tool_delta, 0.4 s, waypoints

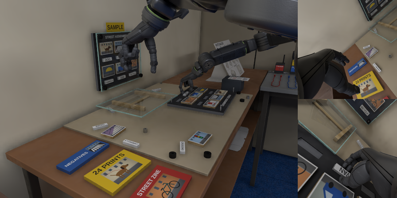R 196 354 1137, 0 100 0, -85 0 53, 22, tips 12 22 104, 20 56 106, 5 56 105, -8 35 47, -18 35 43. L -25 103 554, 1 100 0, 87 -1 -49, 63, tips 12 -2 105, 20 -77 106, 5 -77 105, -8 -34 55, -18 -33 50. Base. Camera 394, -1 32 95, 100 2 0

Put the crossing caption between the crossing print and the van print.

R526490474500500497503t500499500i500502500m500502500r500499505l500498505 L500500500500500500499t500500500i500499500m500500500r500500500l500500499 B500500500
